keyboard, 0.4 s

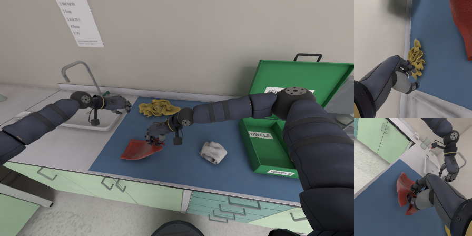R -106 470 330, -21 98 2, -97 -21 10, 8, tips 16 37 122, 21 60 125, 4 61 125, -13 56 122, -27 57 109. L -309 441 528, -11 86 49, -92 10 -37, 26, tips 15 -26 125, 21 -67 125, 4 -67 125, -12 -68 121, -28 -70 109. Base. Head -6 43. Camera 1475, 0 68 73, 100 0 0

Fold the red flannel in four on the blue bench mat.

R> d34 r68 s17 j1 x8
